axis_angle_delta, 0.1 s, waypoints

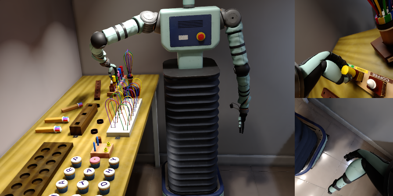R 55 -335 555, -67 24 -70, 64 -27 -71, 81, tips 13 -10 103, 18 89 104, 3 90 105. L 175 495 923, 0 1 -100, -82 58 0, 22, tips 13 -21 104, 20 -55 106, 5 -55 106. Base. Camera -1878 158 1588, 93 5 -37, 3 -100 -6

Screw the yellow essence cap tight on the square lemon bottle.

right position: 0.1 0.0 0.0; rotation: 0.29 0.96 0.01 0.2; thumb: 0.0 0.0 0.0; index: 0.0 0.0 0.0; middle: 0.0 0.0 0.0
left position: 0.1 0.0 0.0; rotation: -0.02 0.01 -1.00 11.8; gripper: 0.6; thumb: 0.1 -0.7 -0.1; index: 0.0 0.4 -0.1; middle: 0.0 0.2 -0.1
base: 0.0 0.0 0.0
